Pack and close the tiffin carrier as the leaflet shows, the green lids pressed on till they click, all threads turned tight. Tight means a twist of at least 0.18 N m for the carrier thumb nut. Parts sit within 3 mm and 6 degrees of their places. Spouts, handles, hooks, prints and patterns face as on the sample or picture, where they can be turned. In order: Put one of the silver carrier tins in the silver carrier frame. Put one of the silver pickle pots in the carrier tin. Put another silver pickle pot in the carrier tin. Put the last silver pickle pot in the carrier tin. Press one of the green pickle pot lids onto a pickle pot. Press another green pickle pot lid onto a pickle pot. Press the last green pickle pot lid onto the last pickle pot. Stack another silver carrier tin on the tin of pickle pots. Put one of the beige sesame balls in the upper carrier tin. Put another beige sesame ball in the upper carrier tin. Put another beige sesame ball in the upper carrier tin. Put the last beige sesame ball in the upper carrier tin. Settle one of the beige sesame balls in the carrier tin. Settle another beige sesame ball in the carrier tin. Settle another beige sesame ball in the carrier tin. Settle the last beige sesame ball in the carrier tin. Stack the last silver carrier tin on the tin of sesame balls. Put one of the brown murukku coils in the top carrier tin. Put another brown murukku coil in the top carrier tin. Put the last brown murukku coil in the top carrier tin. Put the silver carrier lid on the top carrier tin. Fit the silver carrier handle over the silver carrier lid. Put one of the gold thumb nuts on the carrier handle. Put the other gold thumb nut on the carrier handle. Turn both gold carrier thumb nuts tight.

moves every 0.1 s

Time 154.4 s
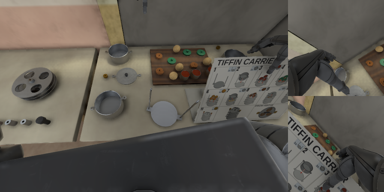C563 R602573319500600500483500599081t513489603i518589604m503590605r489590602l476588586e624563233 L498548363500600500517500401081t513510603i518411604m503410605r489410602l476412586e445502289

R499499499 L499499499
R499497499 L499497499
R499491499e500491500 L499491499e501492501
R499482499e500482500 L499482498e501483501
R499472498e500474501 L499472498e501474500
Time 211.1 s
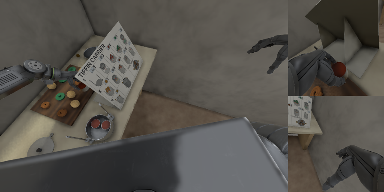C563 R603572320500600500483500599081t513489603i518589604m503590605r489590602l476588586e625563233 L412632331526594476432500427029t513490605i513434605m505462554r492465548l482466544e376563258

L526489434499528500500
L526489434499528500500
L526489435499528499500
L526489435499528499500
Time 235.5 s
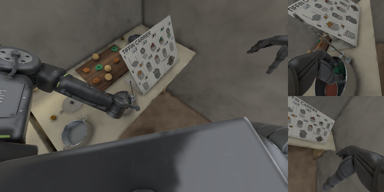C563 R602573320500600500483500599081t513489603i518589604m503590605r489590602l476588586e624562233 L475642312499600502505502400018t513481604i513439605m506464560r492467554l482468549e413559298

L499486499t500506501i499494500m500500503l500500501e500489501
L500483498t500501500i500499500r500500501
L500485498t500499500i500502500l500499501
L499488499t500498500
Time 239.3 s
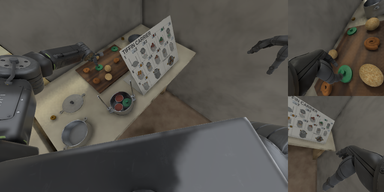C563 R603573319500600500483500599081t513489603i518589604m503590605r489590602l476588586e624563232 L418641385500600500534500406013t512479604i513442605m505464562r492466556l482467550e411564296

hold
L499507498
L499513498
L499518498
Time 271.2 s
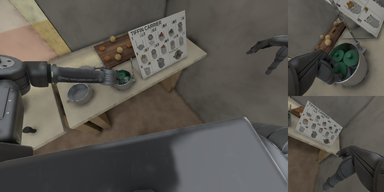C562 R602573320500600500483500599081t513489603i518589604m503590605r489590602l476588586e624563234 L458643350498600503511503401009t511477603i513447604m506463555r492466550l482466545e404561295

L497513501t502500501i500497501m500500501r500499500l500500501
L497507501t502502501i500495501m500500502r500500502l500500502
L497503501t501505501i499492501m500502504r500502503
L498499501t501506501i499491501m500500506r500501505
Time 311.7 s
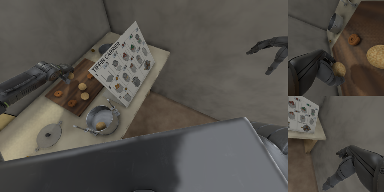C563 R603574319500600500483500599081t513489603i518589604m503590605r489590602l476588586e625563233 L383638357460591511474500403026t513488604i513435605m505464557r492467551l482467546e380572262

L557473476
L548478480
L536483484500502499500
L523490490
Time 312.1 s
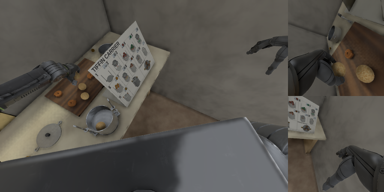C563 R603574320500600500483500599081t513489603i518589604m503590605r489590602l476588586e625563233 L397632351461591512472500404026t513488604i513435605m505464557r492467551l482467546e377570259

hold
L505498497500500500500
hold
hold
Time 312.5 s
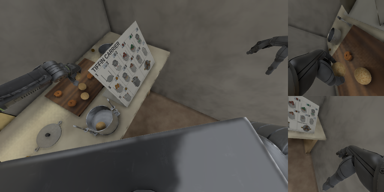C563 R603574320500600500483500599081t513489603i518589604m503590605r489590602l476588586e625563233 L399631350461591512472500404026t513488604i513435605m505464557r492467551l482467546e377570258

L500499499
B499500501
B494505510
B485514527
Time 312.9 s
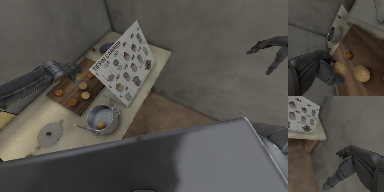C563 R602574319500600499483500599081t513489603i518589604m503590605r489590602l476588586e624563231 L399631350460591511472500404026t513488604i513435605m505464557r492467551l482467546e377570259

B475523546
B467529558
Lt501493500m500499499r500499499l500499499 B464531563
B466529559
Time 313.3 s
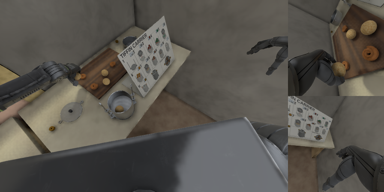C563 R603573319501600500483500599081t513489603i518589604m503590605r489590602l476588586e627563232 L400631350461591512472500404026t513488605i513435605m505463556r492466550l482467545e380570263

B473523549
B483515532
Lt501495499i500505499r500499500
Lm500500501l500500501
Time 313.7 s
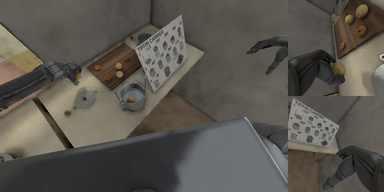C563 R603573320500600500483500599081t513489603i518589604m503590605r489590602l476588586e625563234 L400631351461591512472501404026t514488605i513435605m505463556r492465550l482466545e378570259

Li500505500
Lr500500501
hold
hold
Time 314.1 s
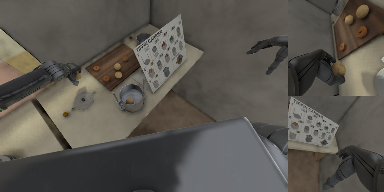C563 R603573319500600500483500599081t513489603i518589604m503590605r489590602l476588586e625563233 L399631350461591512472500404027t514488604i512434606m505463557r492465551l482466546e377570258

hold
Lt499495500
hold
hold
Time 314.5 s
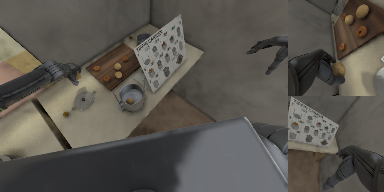C563 R603574320500600500483500599081t513489603i518589604m503590605r489590602l476588586e625563233 L399631350461591512472500404027t513488605i512435606m505463557r492465551l482466546e377570258

hold
L504491497
L511483494
L526474489500501500500
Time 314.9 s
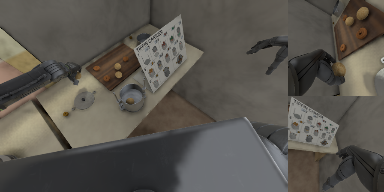C563 R603573320500600500483500599081t513489603i518589604m503590605r489590602l476588586e625563233 L401628349461591512472500404027t513488605i512435606m505463557r492465551l482466546e377569258

L540470483500502500500
L553467478500503500500
L559466474500503500500
L563466473500503500500
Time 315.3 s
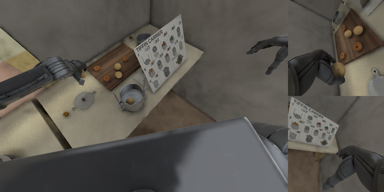C563 R603574320500600500483500599081t513489603i518589604m503590605r489590602l476588586e625563233 L416619343461591513469501405027t513488605i512435606m505463557r492465551l482466546e377568259

L565467472500503500500e509497521
L567473471499504500500t500494499e513497528
L569479471499504500500t500493499i501506499e517494535
L571490470499504499500r500500499e522482544
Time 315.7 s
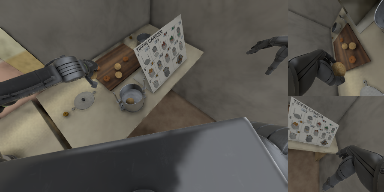C563 R603574320500600500483500599081t513489603i518589604m503590605r489590602l476588586e625563233 L437611335462591514465500406026t513488604i513435605m505463557r492465551l482466546e380567266

L572499470500504499500t499493499i501507499m500500499l501500499e531461555
L572507470e542444564
L569512470500503500500e557434567
L565515470499503501500e570437564
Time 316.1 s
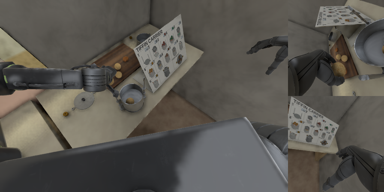C563 R603573320500600500483500599081t513489603i518589604m503590605r489590602l476588586e625563233 L459613326463592516462501408026t512488604i513435605m505463556r492465550l482466545e391555283

L558515472e577444555
L543515478e564464539
L528514485500501500500e545481524
L515511491t501494499e528491513
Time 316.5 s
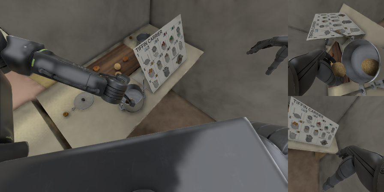C563 R602574319500600500483500599081t513489603i518589604m503590605r489590602l476588586e624563233 L472617320462591516460500408026t512488604i513435605m505463556r492465550l482466545e411541297

L507508495t501495500i500505500e517494507
L504505497m500500501e513492505
Ll500500501e511491503
Lr500500501e510489502
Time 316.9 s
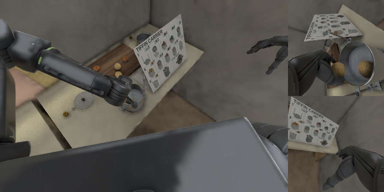C563 R602573320500600500483500599081t513489603i518589604m503590605r489590602l476588586e624563233 L474619319463591517460500408027t513488605i513435606m505463556r492465550l482466545e416539299

Le509488502
hold
hold
hold
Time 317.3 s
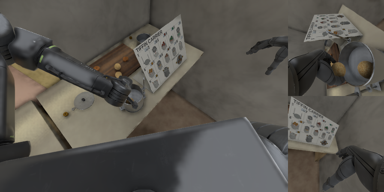C563 R602574320500600500483500599081t513489603i518589604m503590605r489590602l476588586e624563233 L474620319463591517460500408027t513488605i513435606m505463557r492465551l482466546e418537300

hold
L500506499e507499502
L501514499e510505504
L501524499e511512507
L500530499
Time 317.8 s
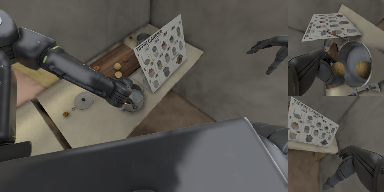C563 R602573320500600500483500599081t513489603i518589604m503590605r489590602l476588586e624563233 L474622319463591517460500408027t513488605i513435606m505463557r492465551l482466546e420537301

L499532499
L499531498
L499525498
L500518499
